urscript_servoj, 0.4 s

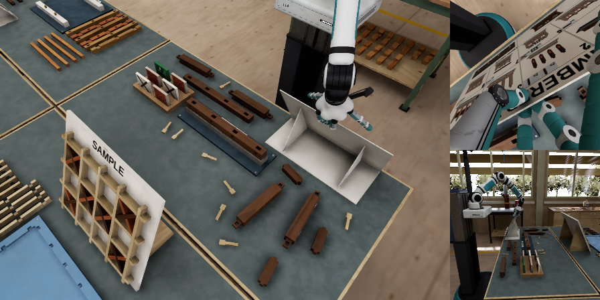R joints -37 46 89 14 63 29, 451 366 259, -34 1 -94, 94 -1 -34, 0, tips 0 -6 145, 108 -35 133, 6 7 146, -6 7 148, -108 -35 133. Torso joints 863. Base. Camera 1174 564 1007, -43 -41 -81, -68 73 -1
servoj([-0.6489, 0.7942, 1.5447, 0.2451, 1.0914, 0.5103])
rq_move(255)
set_thumb([0.000, -0.006, 0.145])
set_index([0.108, -0.035, 0.133])
set_middle([0.006, 0.007, 0.146])
set_ring([-0.006, 0.007, 0.148])
set_little([-0.108, -0.035, 0.133])
set_torso([0.863])
set_base([0.000, 0.000, 0.0000])

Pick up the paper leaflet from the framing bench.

servoj([-0.6932, 0.6841, 1.6612, 0.2524, 1.0833, 0.5231])
rq_move(243)
set_thumb([0.000, 0.012, 0.132])
set_index([0.100, -0.032, 0.140])
set_middle([-0.006, -0.009, 0.133])
set_ring([0.008, -0.010, 0.132])
set_little([-0.100, -0.032, 0.140])
set_base([0.000, 0.000, -0.0001])
